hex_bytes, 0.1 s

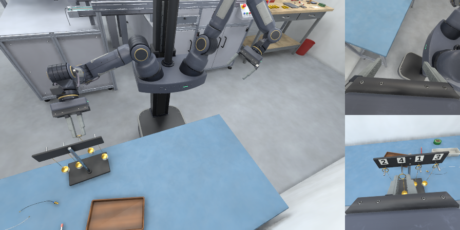R -287 518 306, 33 58 -75, -91 0 -40, 19. L 407 481 738, -60 73 -33, -60 -14 78, 110. Camera 724, 8 77 63, 99 -10 0

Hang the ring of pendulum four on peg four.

8237FE83E800800800E75800800800800800800000
